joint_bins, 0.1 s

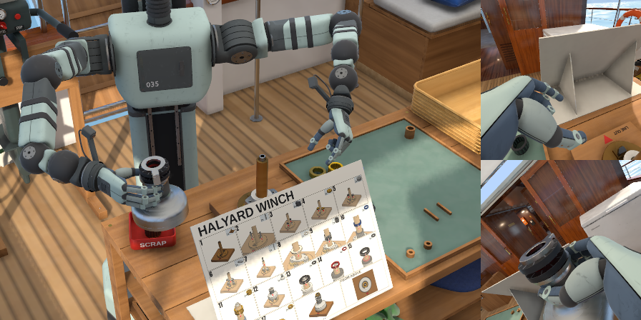R joints 117 18 8 58 -62 -3 53, 676 -80 288, -4 100 -7, 100 4 0, 44, tips 12 11 104, 17 67 105, 3 68 105, -10 69 102. L joints 150 82 41 111 41 -3 -21, 528 319 196, 25 -67 -70, -94 -35 0, 37, tips 12 -5 104, 12 -73 105, 6 -37 62, -8 -34 55. Torso joints 695. Base. Camera 1838 -141 1172, -79 16 -59, 20 98 0

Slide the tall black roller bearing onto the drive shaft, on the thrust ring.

128 128 128 128 128 128 128 92 129 128 128 128 128 128 128 128 128 128 128 128 126 136 125 115 124 119 114 120 128 128 128 128 128 128 128 128 128 128 128 128 128 128 128 128
